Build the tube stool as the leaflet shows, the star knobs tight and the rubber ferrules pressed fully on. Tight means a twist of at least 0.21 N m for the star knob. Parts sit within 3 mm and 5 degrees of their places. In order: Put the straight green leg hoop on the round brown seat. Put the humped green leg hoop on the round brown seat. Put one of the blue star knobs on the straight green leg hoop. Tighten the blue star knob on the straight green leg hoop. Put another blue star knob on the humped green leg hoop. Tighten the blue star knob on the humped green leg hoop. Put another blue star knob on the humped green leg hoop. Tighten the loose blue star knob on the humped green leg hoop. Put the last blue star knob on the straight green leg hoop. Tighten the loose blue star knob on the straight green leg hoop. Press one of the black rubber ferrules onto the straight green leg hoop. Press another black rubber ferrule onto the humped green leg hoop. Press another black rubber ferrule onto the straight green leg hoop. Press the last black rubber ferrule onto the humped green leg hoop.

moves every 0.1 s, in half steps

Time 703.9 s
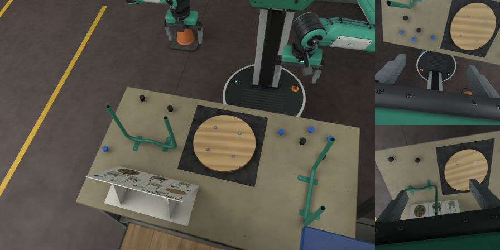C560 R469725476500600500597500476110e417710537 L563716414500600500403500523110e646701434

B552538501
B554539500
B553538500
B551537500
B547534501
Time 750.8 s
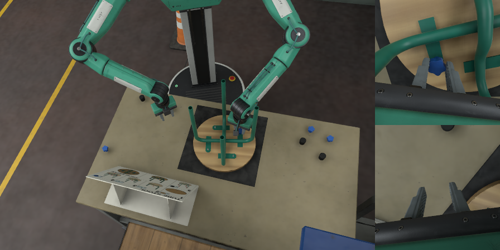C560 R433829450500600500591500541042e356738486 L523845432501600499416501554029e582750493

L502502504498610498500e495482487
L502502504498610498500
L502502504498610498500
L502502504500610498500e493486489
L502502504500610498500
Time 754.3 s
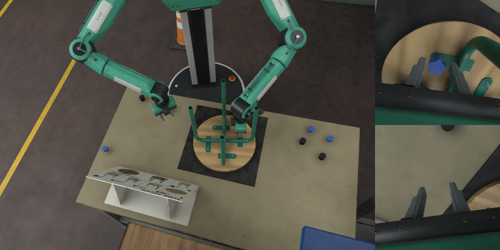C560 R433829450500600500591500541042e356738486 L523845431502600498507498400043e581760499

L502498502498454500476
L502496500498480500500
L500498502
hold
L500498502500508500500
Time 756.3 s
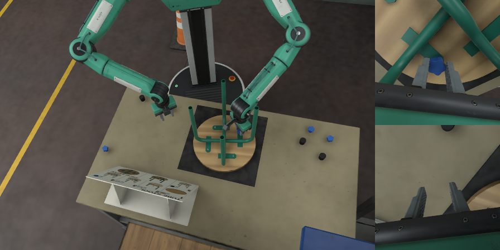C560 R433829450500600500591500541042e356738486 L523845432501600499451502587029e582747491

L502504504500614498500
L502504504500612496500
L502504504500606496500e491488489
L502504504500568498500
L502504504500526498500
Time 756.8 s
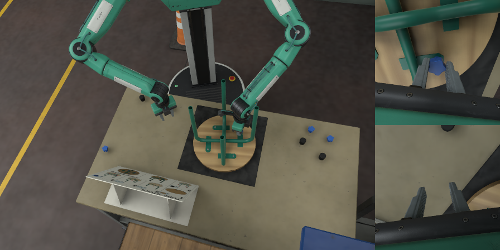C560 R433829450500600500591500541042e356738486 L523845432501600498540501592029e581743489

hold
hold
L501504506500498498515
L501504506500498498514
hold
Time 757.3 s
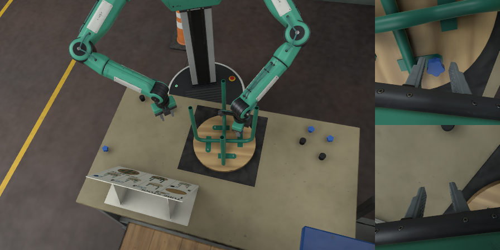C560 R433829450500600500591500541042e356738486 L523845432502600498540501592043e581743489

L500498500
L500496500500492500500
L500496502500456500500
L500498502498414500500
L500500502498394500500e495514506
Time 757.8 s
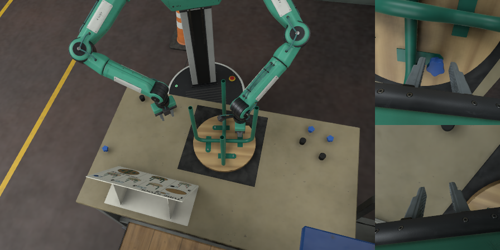C560 R433829450500600500591500541042e356738486 L523845432502600498499502600043e581745490

L500498502498390502500
L498496502498390502500
L500498502498390500500e497518508
L500498500498388500500
L500498500500388502500
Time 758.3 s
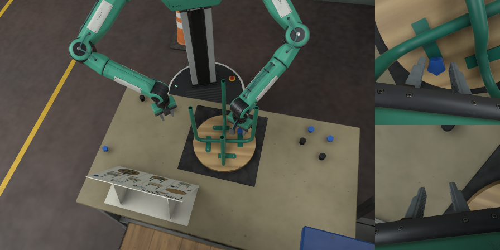C560 R433829450500600500591500541042e356738486 L523845432502600499414503552043e582749492

L500498500502390504500e495518510
L500498502504390504500
L500498502504390502500
L500498500504390502500e495518508
L500498500502390500500
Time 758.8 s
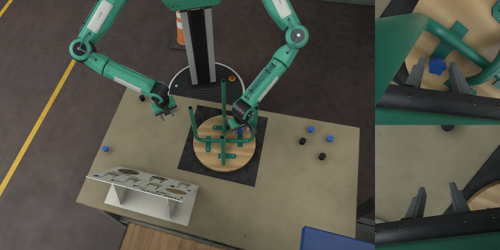C560 R433829450500600500591500541042e356738486 L523845432499600501411499455043e581754495

L502496500498390496500
L502498502497390494500e493518509
L502498500496390496500
L500498500496390498500
L502498502496394498500e493518509
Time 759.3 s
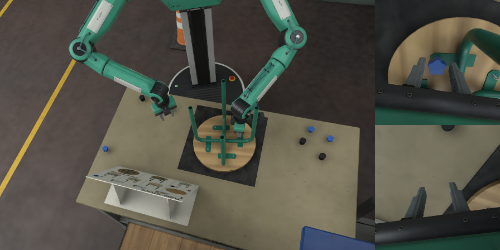C560 R433829450500600500591500541042e356738486 L523845431502600499491499400043e581759499

L502496502498422500500
L502498500498454500476
L502498502500480500500
L500498502
hold
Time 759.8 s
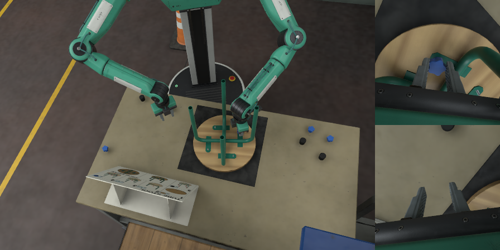C560 R433829450500600500591500541042e356738486 L523845431502600499522498402029e581761500

L500498502500508500500
L500498502500546500500
L500500502502590500500e499482486
L498500502502610502500
L498500504504614504500
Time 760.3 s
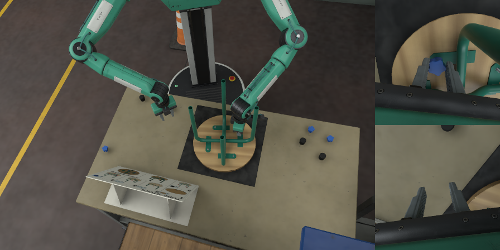C560 R433829450500600500591500541042e356738486 L523845431501600498469499405029e581758498

L498502504506614505500e496480483
L500502504505614507500
L500502504502614504500
L500502504498614500500e495484487
L500502504496614500500
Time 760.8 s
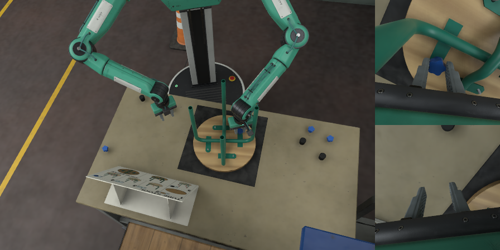C560 R433829450500600500591500541042e356738486 L523845431500600501400500490029e581753494

L499502506494614497500e497482486
L501502506496614498500
L501502506498614498500
L501502506498614496500e491484487
L501502506498614496500
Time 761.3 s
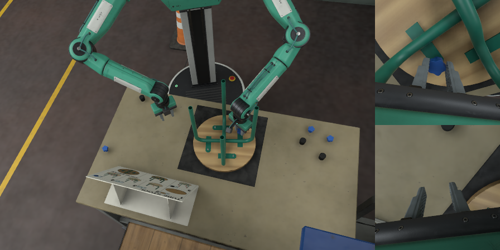C560 R433829449500600500591500541042e356738486 L523845432501600499434502575029e582748492

L502504504500614498500
L502504504500614498500e491486487
L502504504500614498500
L502504504500606498500
L502504504500566498500
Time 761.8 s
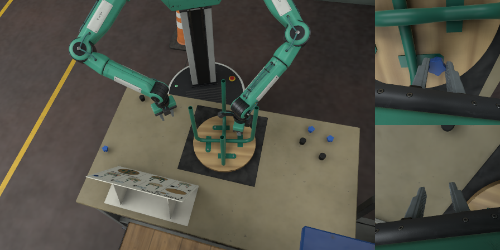C560 R433829450500600500591500541042e356738486 L523845432501600498536501593029e581744489

L502504504500526498500
hold
hold
L502504504500498498515
L502504504500498498513
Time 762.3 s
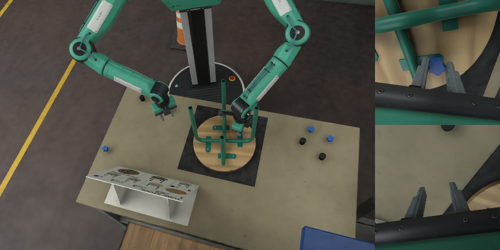C560 R433829450500600500591500541042e356738486 L523845432501600498541501591041e581744489

hold
hold
L500496502500492500500
L500496502498454500500e496502498
L500498502498414500500
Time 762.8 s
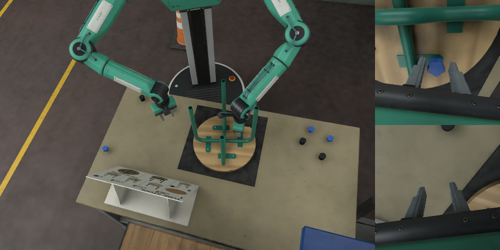C560 R433829450500600500591500541042e356738486 L523845432502600498519502598042e581744489

L500498502498394500500
L500498502500390502500e497516508
L500496502498388502500
L500498502498388500500
L500498502500390500500e495518508
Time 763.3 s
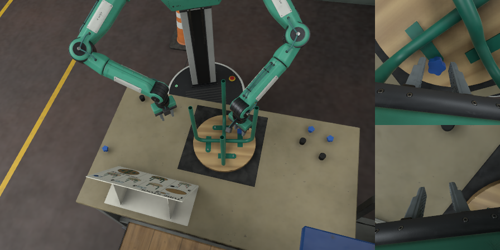C560 R433829450500600500591500541042e356738486 L523845432502600498426503568042e582748492

L500498500500390502500
L500498500502390502500
L500498502504388504500e495518510
L500498502504388504500
L502496498504390502500
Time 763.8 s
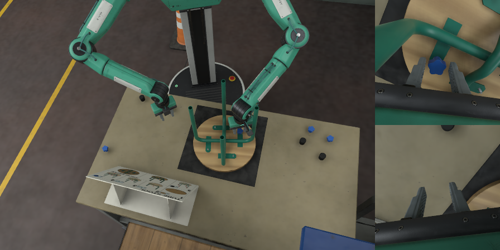C560 R433829450500600500591500541042e356738486 L523845432499600501404499472042e582752495

L502498502502390498500
L500498500498390496500e495514508
L500500502496390496500
L502496500496390496500
L502498502496388496500e491520509
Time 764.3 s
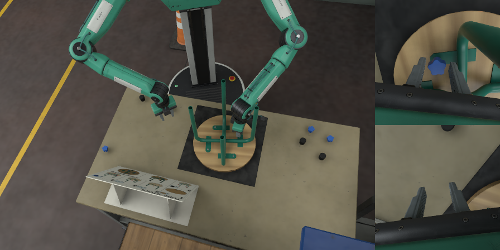C560 R433829450500600500591500541042e356738486 L523845431501600499473500404042e581758498

L500498502496394498500
L500498500498422500500
L502498502498454500477
L502498502500480500500
L502498502500494500500
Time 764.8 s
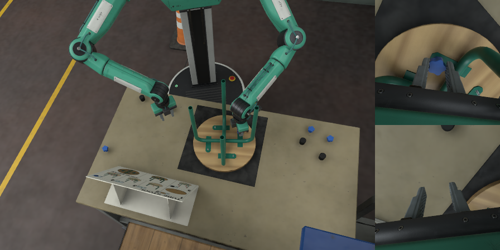C560 R433829450500600500591500541042e356738486 L523845431502600498523498403029e580761500

hold
L502498502500508500500
L500500502500548500500e499486488
L500500502502590500500
L500500502504610502500
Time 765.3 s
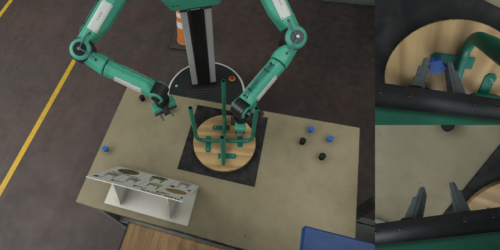C560 R433829450500600500591500541042e356738486 L523845431502600498480498402029e581759498

L500502504504614502500e498480484
L500502504506614505500
L500502504505614507500
L500502504504614504500e493484485
L500502504498614502500
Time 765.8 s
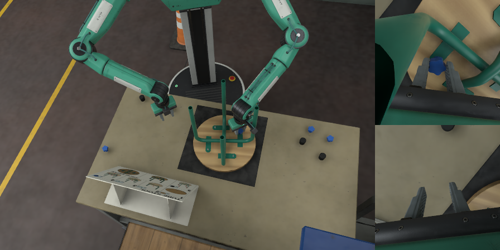C560 R433829450500600500591500541042e356738486 L523845432499600501405500469029e581753495

L500502504496614500500
L502504504494614497500e497484488
L502504504496614498500
L502504504496614498500
L502504504498616498500e493484487
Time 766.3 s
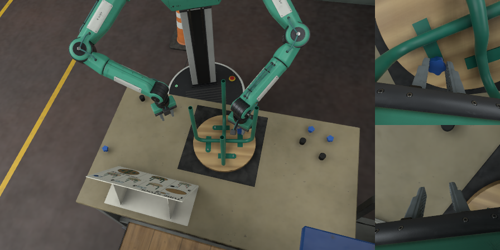C560 R433829450500600500591500541042e356738486 L523845432501600499426501567029e582749492

L502504504498616496500
L502504504498614496500
L502504504500614498500e491486487
L502504504500614498500
L502504504500606498500
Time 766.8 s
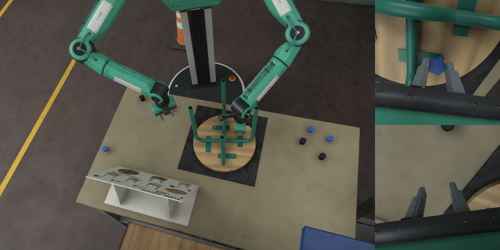C560 R433829450500600500591500541042e356738486 L523845432501600498521501598029e581744489

L502504504500568498500
L502504504500526498500
hold
hold
L500504504500500498515
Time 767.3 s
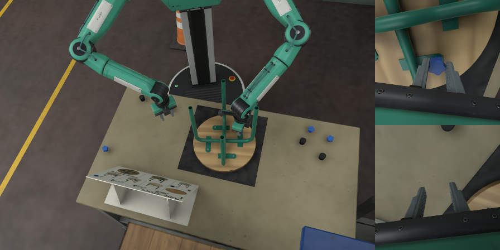C560 R433829450500600500591500541042e356738486 L523845432501600498540501591029e581743489

L500504504500500498514
L500502504
hold
L500496502500492498500
L500498502498454500500e494500497
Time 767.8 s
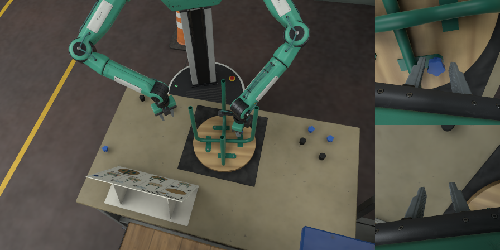C560 R433829450500600500591500541042e356738486 L523845432502600499535501594043e581744489

L500498502498414500500
L500498502498394500500
L500498502498388502500
L500496500498388502500e499516508
L500498502500390502500
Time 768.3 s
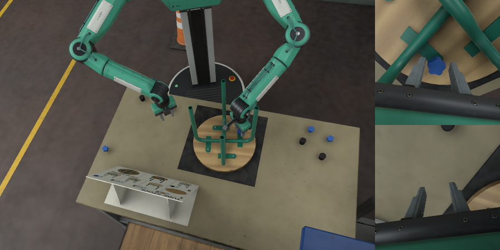C560 R433829450500600500591500541042e356738486 L523845432502600498442503581043e581747491

L500498500500390502500
L500498502500390502500e495518508
L500498502502390502500
L500496500502390502500
L502498502504390502500e495520510
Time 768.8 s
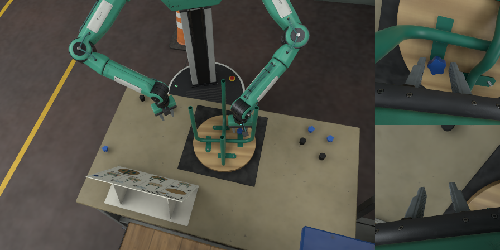C560 R433829450500600500591500541042e356738486 L523845432500600500400500493043e582752494

L500498500504390502500
L500498500502388500500
L500498500500390496500e493516507
L502498500496390496500
L502498500494390495500
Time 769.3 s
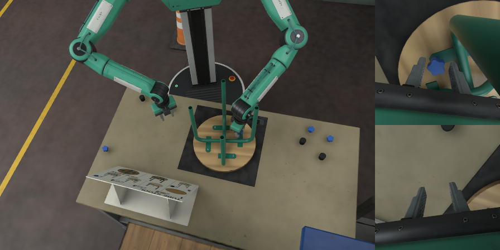C560 R433829450500600500591500541042e356738486 L523845431500600499454500411043e581756497

L502498502496390496500e493518509
L500498502498396498500
L502496500498422500500
L502498502498454500476
L502498502498480500500
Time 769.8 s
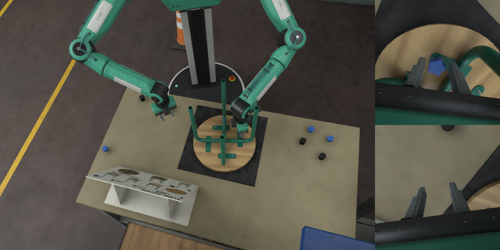C560 R433829450500600500591500541042e356738486 L523845431502600498519498402043e581761500

L500498502500494500500
hold
L500498502500508500500
L500500502500546500500e499486490
L500500502502588500500
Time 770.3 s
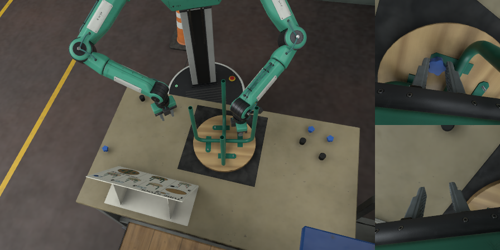C560 R433829450500600500591500541042e356738486 L523845431502600498509498400029e581760499

L500500502504610502500
L500502504504614504500e500480484
L500502504506614505500
L500502504505614507500
L500502504504614504500
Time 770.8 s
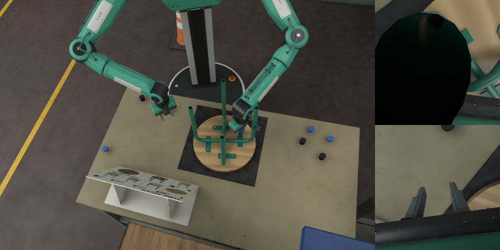C560 R433829450500600500591500541042e356738486 L523845431499600501413500450029e581754496

L500502504498614500500e493484485
L500502504496614498500
L502504504494614497500
L502504504496614498500e497482488
L502504504498614498500
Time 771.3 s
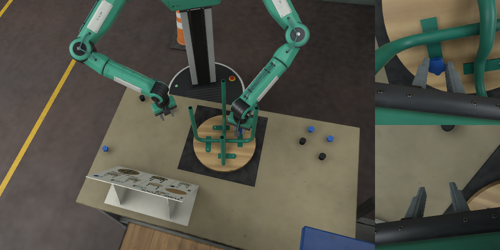C560 R433829450500600500591500541042e356738486 L523845431501600499413501550029e581750493

L502504504498614498500
L502504504498616498500e493484487
L502504504498614498500
L502504504498614498500
L502504504498614498500e493488489
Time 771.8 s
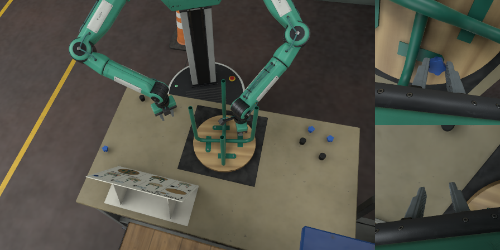C560 R433829450500600500591500541042e356738486 L523845432501600499490501600029e581745490

L502504504498606498500
L502504504498568498500
L502504504498526498500
hold
hold
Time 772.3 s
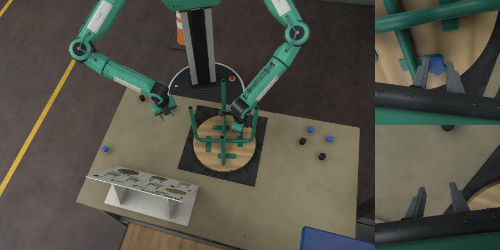C560 R433829450500600500591500541042e356738486 L523845432501600499541501591029e581743489

L502504504500500498514
hold
L500500502498498500500
hold
L500498502498492500500
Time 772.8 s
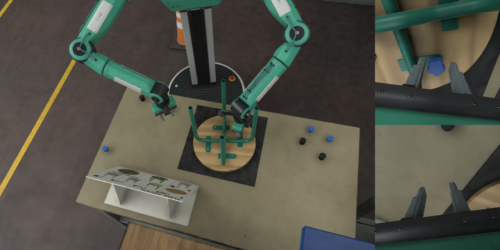C560 R433829450500600500591500541042e356738486 L524846432502600498540501592043e581743489

L500498502500456500500
L500498502500414500500e496510504
L500498502498394500500
L498496500498390500500
L500498502498390502500e497516508
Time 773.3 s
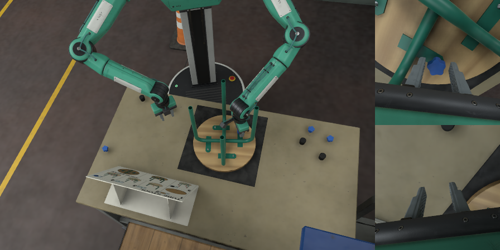C560 R433829450500600500591500541042e356738486 L523846432502600499470502595043e581746490

L500498502498388502500
L500498500498390502500
L500498500500390502500e495518508
L502498502502390502500
L500496500504390502500
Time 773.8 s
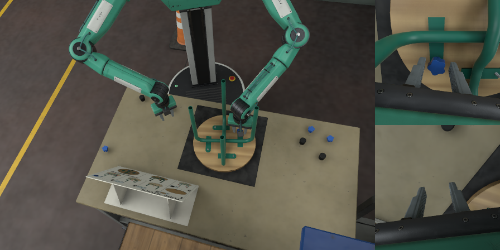C560 R433829450500600500591500541042e356738486 L523845432501600499403501524043e581750493

L502498502506390503500e495520510
L500498500504390502500
L500498502502390500500
L500498502498388496500e495516508
L502498500497388494500
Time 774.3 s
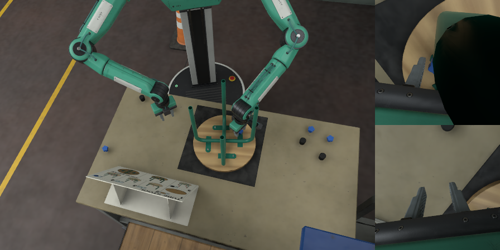C560 R433829450500600500591500541042e356738486 L523845431500600500436500423043e581755496

L502498500496390496500
L502498502496390498500e495518512
L502498502496396498500
L502496500498422500500
L500498502498454500476
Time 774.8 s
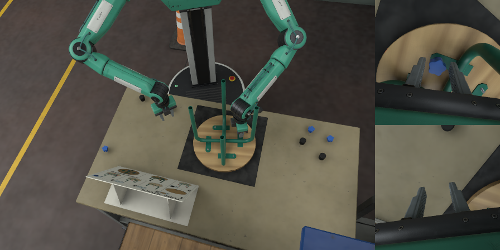C560 R433829450500600500591500541042e356738486 L523845431502600499517498401043e581760499

L500498502498480500500
L500498502
L500498502500500500500
L500498502500508500500
L500498502502546500500e497488488
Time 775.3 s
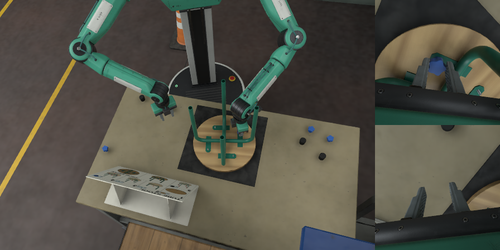C560 R433829450500600500591500541042e356738486 L523845431502600498516498401029e581760500

L500500502502588500500
L500500502504610502500
L500500504506614503500e496478481
L500502504506614505500
L500502504506614505500
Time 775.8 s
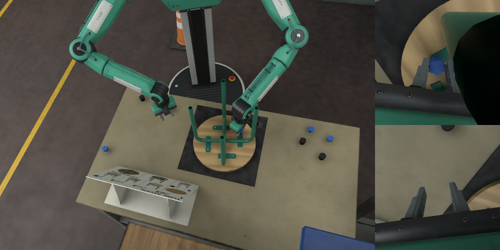C560 R433829450500600500591500541042e356738486 L523845431499600500425500433029e582755496

L500502504502614502500e493484485
L500502504498614502500
L502502504496614500500
L502502504496614498500e495482487
L502502504496614498500
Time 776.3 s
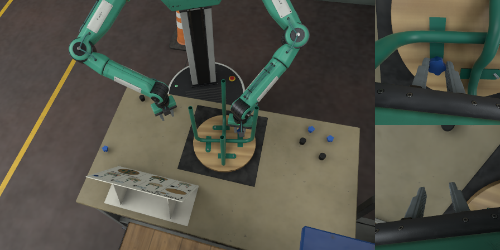C560 R433829450500600500591500541042e356738486 L523845431501600500402501521029e581750493

L502504504496614498500
L502504504498614498500e493484487
L502504504498614498500
L502504504498614498500
L504504504498614498500e495486489
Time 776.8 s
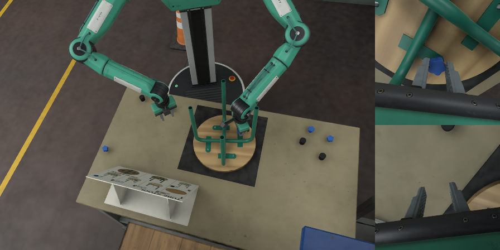C560 R433829450500600500591500541042e356738486 L523845432501600499480501598029e581746490

L504504504500614498500
L502504504500606498500
L502504504500568498500
L502504504498526498500
hold
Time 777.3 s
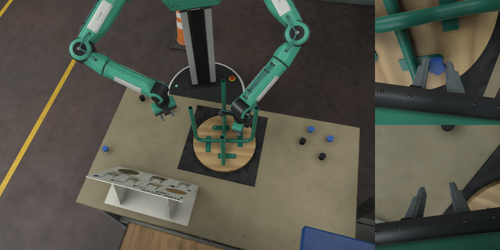C560 R433829450500600500591500541042e356738486 L523845432501600498540501591029e581743489

hold
L502504504500500498514
hold
hold
hold
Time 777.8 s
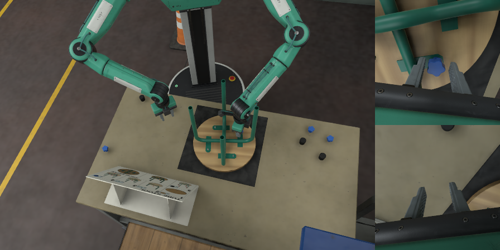C560 R433829450500600500591500541042e356738486 L524846432502600499541500591043e581744489

L500496502498492500500
L500496502498454500500e496502500
L500498502498414500500
L500498502498394502500
L500498502498390502500e497516506
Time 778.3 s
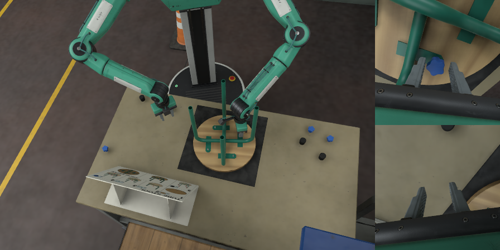C560 R433829450500600500591500541042e356738486 L523846432502600498479502598043e581745490

L500496500498388500500
L498498500500390500500
L500498502500390502500
L500498500500390502500e497516508
L502498502500390502500
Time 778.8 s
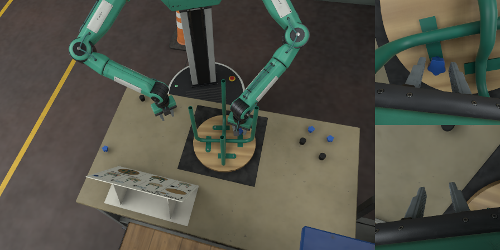C560 R433829450500600500591500541042e356738486 L523846432502600499406502534043e581749492

L500498500502390502500
L500498502504390504500e495518510
L500498500506390505500
L502498500502390500500
L502498502498390496500e495518508
